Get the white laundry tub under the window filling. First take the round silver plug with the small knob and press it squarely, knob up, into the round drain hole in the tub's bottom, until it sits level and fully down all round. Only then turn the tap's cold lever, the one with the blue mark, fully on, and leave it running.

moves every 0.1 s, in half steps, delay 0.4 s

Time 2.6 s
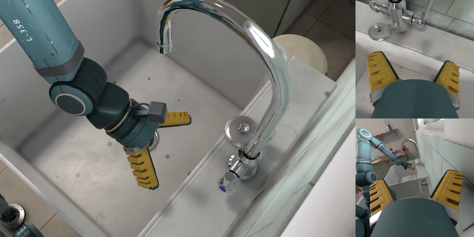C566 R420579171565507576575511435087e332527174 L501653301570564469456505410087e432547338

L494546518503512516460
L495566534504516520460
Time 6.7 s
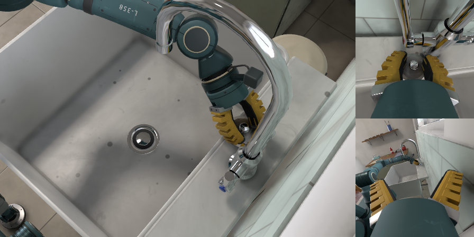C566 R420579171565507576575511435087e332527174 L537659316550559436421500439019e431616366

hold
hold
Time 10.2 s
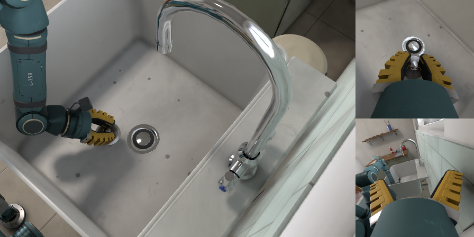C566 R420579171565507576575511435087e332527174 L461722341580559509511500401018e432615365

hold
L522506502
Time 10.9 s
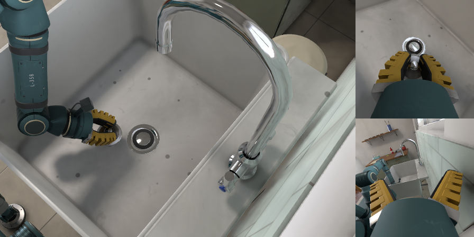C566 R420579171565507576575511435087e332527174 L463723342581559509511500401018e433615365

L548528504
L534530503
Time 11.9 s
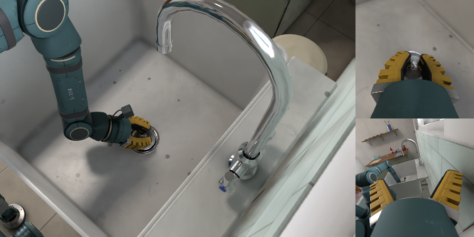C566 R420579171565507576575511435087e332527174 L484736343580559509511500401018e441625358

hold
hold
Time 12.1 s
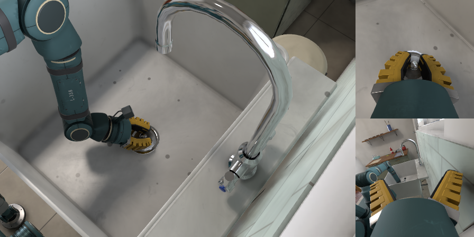C566 R420579171565507576575511435087e332527174 L484737343581559509511500401018e441625357

hold
L496510500
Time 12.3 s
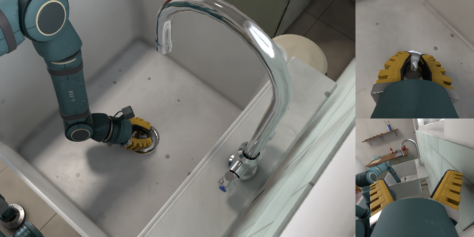C566 R420579171565507576575511435087e332527174 L484737344581558509511500401017e441626358

L496514500
hold
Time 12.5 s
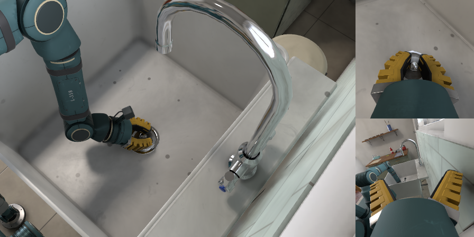C566 R420579171565507576575511435087e332527174 L484737344581558509511500401017e440626358

hold
hold
L498506500500498502521
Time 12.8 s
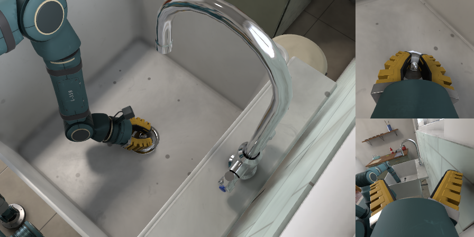C566 R420579171565507576575511435087e332527174 L484737344581558509511500401017e440626358

L500500500
L500498500
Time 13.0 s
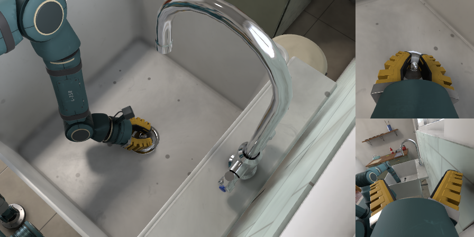C566 R420579171565507576575511435087e332527174 L484737344581558509511500401016e440626358

hold
hold
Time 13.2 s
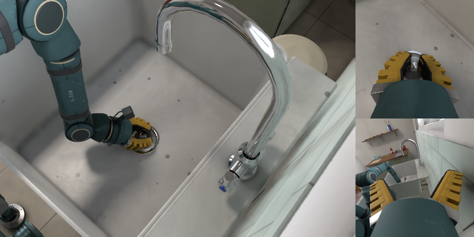C566 R420579171565507576575511435087e332527174 L484737344581558509511500401016e441626358

L500496500
L498478500
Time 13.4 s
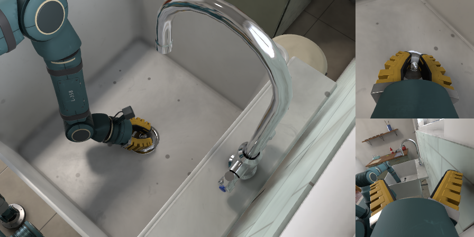C566 R420579171565507576575511435087e332527174 L484737344580559509511500401016e441626358

L498458498
L511442489499494494500
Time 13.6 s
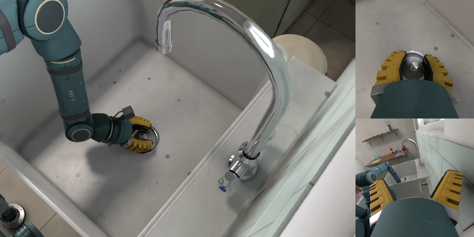C566 R420579171565507576575511435087e332527174 L484737343580559510512500401038e441626358

L524432478499488486500
L518424457501494486500
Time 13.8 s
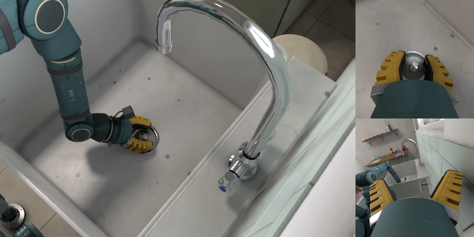C566 R420579171565507576575511435087e332527174 L484735343580559509512500401038e441624358

L503416442501502488500
L494414437501512492500e506444499
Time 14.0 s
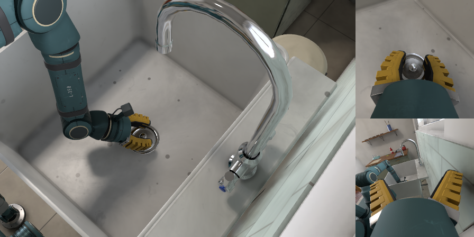C566 R420579171565507576575511435087e332527174 L484730343581558510512500401038e441621358

L491412439501518494500
L495408439500522498500
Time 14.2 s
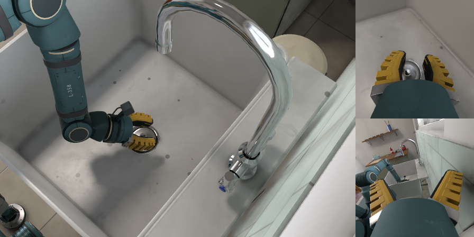C566 R420579171565507576575511435087e332527174 L487721338584553513516499401038e443614358

L501408442502524500500
L507408444502524502500
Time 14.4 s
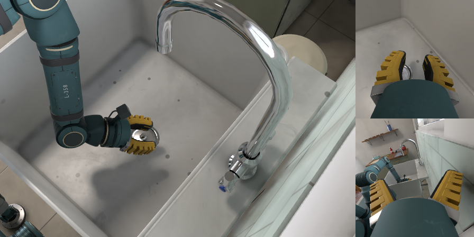C566 R420579171565507576575511435087e332527174 L486711332586550511513499401038e444608358

L513408449500524502500e496404474
L518408451500524502500
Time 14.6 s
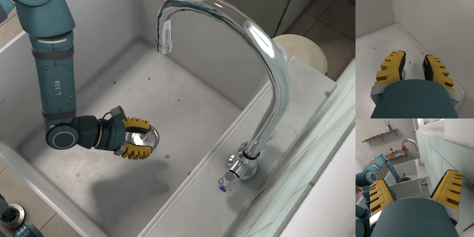C566 R420579171565507576575511435087e332527174 L486701325587550504505499400038e445599356

L524408452500524502500
L532408451500524502500
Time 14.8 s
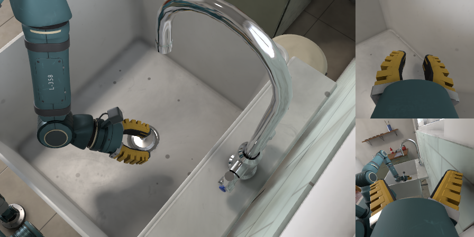C566 R420579171565507576575511435087e332527174 L486691319586550497496500400038e446589353

L536410453502524502500
L542410454502522502500e472408451
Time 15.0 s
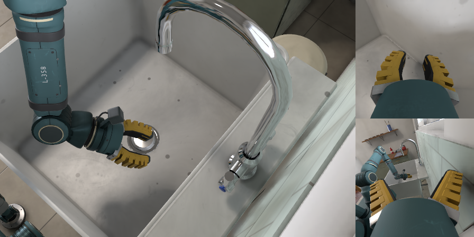C566 R420579171565507576575511435087e332527174 L487684315586551491490500401038e445583352

L546414456500520502500
L552416458500520502500
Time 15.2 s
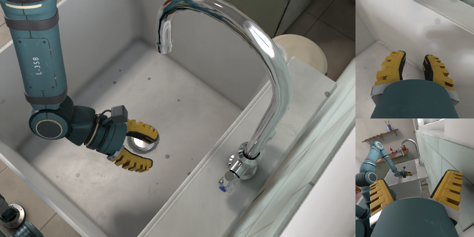C566 R420579171565507576575511435087e332527174 L491671309584552482479500402038e444566345

L558418459500520502500
L562424459500516500500
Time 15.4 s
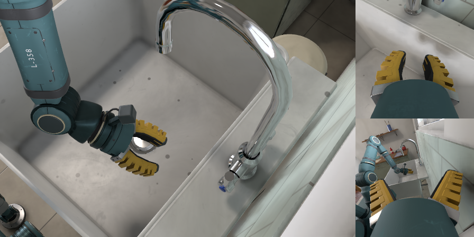C566 R420579171565507576575511435087e332527174 L494664305582552477472501404038e442561342

L564428459500516500500
L563440465500514500500
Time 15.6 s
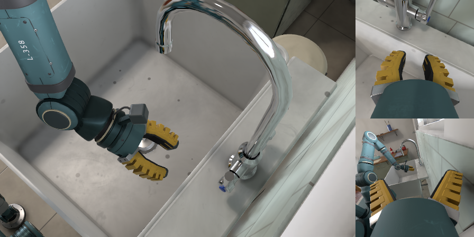C566 R420579171565507576575511435087e332527174 L501652299579553469463500407038e437548334

L561452469500510500500e500500498
L550472474500508500500
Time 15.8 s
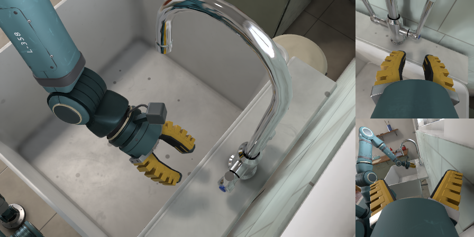C566 R420579171565507576575511435087e332527174 L508644294577554464458500409038e435543330

L538488481
L523496488500502500500
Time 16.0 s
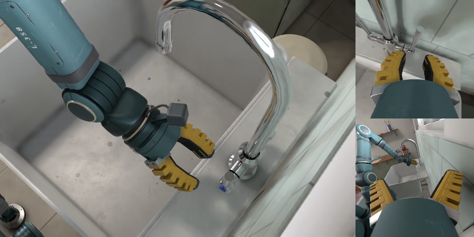C566 R420579171565507576575511435087e332527174 L514637290574554460453500412038e434541328

L513502493
L506502497
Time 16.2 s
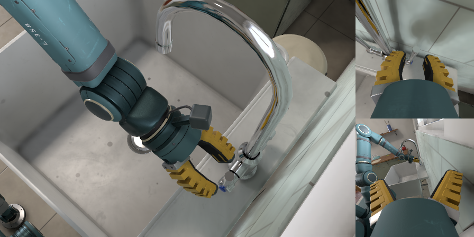C566 R420579171565507576575511435087e332527174 L520634287573554458450500413038e435542329

hold
L500500500
